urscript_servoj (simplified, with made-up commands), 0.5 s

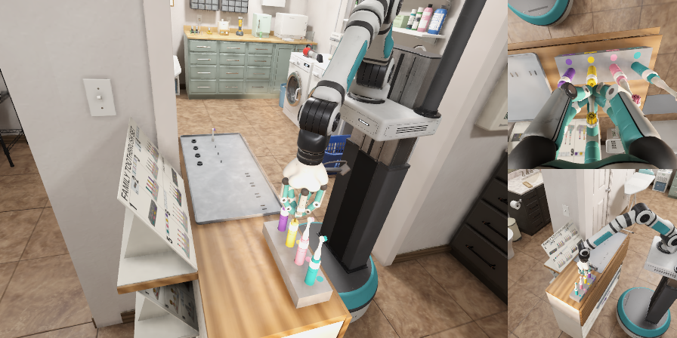R joints -38 45 82 0 52 13, 552 384 170, 0 -1 -100, 90 43 0, 8, tips 0 -12 147, 11 -4 147, 6 9 147, -8 10 146, -12 -4 147. Torso joints 814. Base. Camera 902 851 632, -35 -77 -53, -93 37 9
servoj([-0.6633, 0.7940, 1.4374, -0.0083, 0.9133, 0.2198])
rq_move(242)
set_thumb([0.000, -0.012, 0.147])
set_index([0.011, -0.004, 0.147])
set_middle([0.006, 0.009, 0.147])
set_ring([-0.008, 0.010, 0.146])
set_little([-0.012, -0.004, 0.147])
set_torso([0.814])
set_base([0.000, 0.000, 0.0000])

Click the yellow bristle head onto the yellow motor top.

servoj([-0.6627, 0.7968, 1.4437, -0.0043, 0.8990, 0.2163])
rq_move(255)
set_thumb([0.000, -0.004, 0.142])
set_index([-0.002, 0.000, 0.140])
set_middle([-0.001, -0.001, 0.139])
set_ring([-0.001, 0.001, 0.140])
set_little([0.001, 0.000, 0.139])
